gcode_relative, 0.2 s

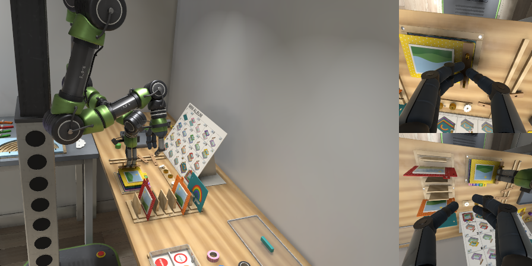R 301 -174 1036, 1 25 -97, -15 96 24, 25, tips 0 -22 146, 12 20 147, -12 21 147. L 259 38 862, 0 -8 -100, -1 100 -8, 2, tips 0 9 144, 12 -10 146, -12 -10 146. Base. Camera -90 -1306 1629, 42 82 -39, 91 -40 12

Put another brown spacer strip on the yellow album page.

T1 G91 G1 X0.0 Y0.0 Z0.0 A0.0 B0.0 C0.0 S25.1
T2 G91 G1 X0.3 Y-0.2 Z-6.3 A1.4 B0.1 C0.0 S5.2
T2 M100 (thumb) 0.0 10.5 3.4
T2 M100 (index) 0.0 -8.9 2.4
T2 M100 (middle) 0.0 -8.1 2.3
